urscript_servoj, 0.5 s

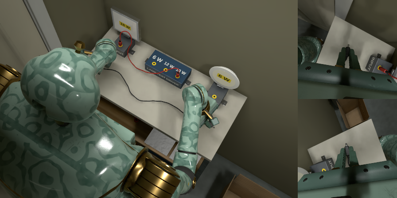R joints 16 10 -21 98 45 -142 -8, 419 -267 942, 9 -40 -91, -97 16 -17, 12. L joints 11 1 -11 102 35 -143 -18, 396 267 942, 5 39 -92, 97 18 13, 12. Torso joints 482. Base. Camera -103 -314 2166, 36 23 -91, 54 -84 0
servoj([0.2873, 0.1779, -0.3648, 1.7128, 0.7895, -2.4867, -0.1431]) # right
rq_move(228) # right
servoj([0.1946, 0.0206, -0.1991, 1.7756, 0.6024, -2.4994, -0.3209]) # left
rq_move(228) # left
set_torso([0.482])
set_base([0.000, 0.000, 0.0000])

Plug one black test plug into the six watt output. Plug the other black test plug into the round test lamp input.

servoj([0.2482, 0.1586, -0.2297, 1.8541, 0.8073, -2.3613, -0.0372]) # right
rq_move(255) # right
servoj([0.2036, -0.0874, -0.0962, 1.8809, 0.6395, -2.4290, -0.2330]) # left
rq_move(255) # left
set_base([0.000, 0.000, 0.0001])
